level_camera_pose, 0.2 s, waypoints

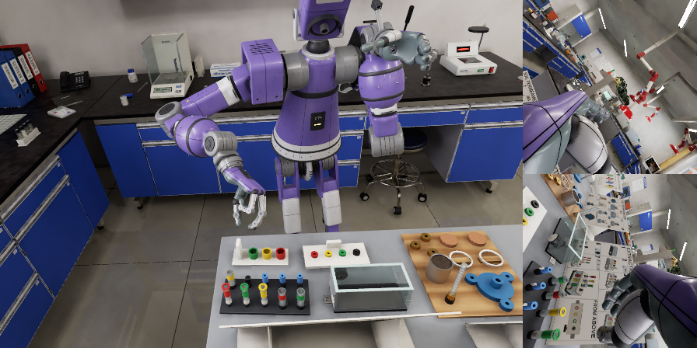R -76 586 619, -19 74 -64, 89 -15 -44, 24, tips 15 27 124, 24 66 125, 6 66 126, -10 40 66. L 251 203 687, -58 -7 -81, -81 4 58, 96, tips 15 12 123, 21 -106 124, 4 -106 125, -13 -107 122. Base. Camera 1670, -4 58 82, 100 7 0
R481646405481574436589485456024t500500500i500500500m500500500r500500500 L563551422442493419419504558096t500500500i500500500m500500500r500500500 B500500500

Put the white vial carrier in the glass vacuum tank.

R476655411475579444592502461024m501500499
